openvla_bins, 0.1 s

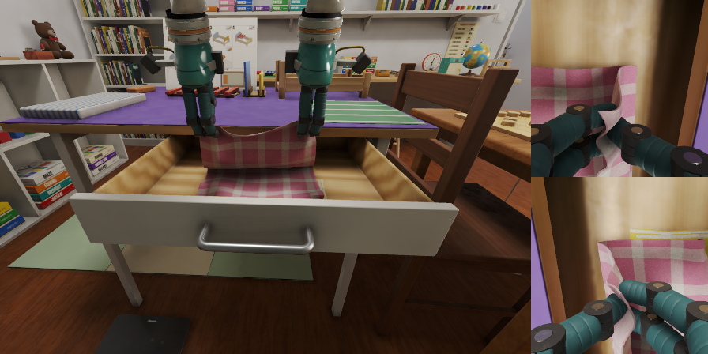R 79 -94 423, 2 73 68, -5 68 -73, 0, tips 0 -2 145, 12 8 144, -12 5 147. L -108 -95 425, 1 73 68, 4 -68 73, 0, tips 0 -2 143, 12 -9 145, -12 -10 145. Base. Head 3 29. Camera 918, 0 -88 -48

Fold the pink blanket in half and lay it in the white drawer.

129 129 132 129 128 128 0 128 128 128 128 128 128 128 128 128 128 129 132 129 128 128 0 128 128 128 128 128 128 128 128 128 128 128 128 128 128
